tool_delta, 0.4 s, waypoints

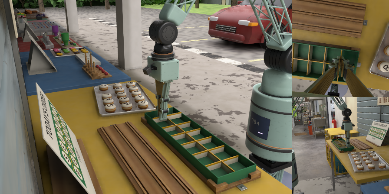R 64 483 1043, 0 100 0, -42 0 91, 2. Camera 532, 0 36 93, 100 1 0

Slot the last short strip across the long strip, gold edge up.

R500500515500501500499
